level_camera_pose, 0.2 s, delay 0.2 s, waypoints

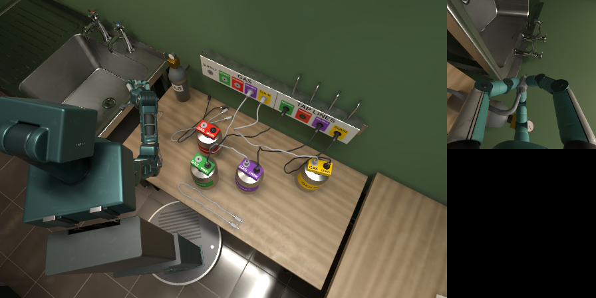R -431 997 781, -38 28 88, 27 -88 39, 12, tips 0 -14 149, 15 9 150, -11 6 149. Base. Camera 1293, -2 91 41, 100 2 0
R392749445462528588527412539012t500500500i500500500m500500500 B500500500

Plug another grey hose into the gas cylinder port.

R408749455510526596579440508022t500526483i466480472m534481471
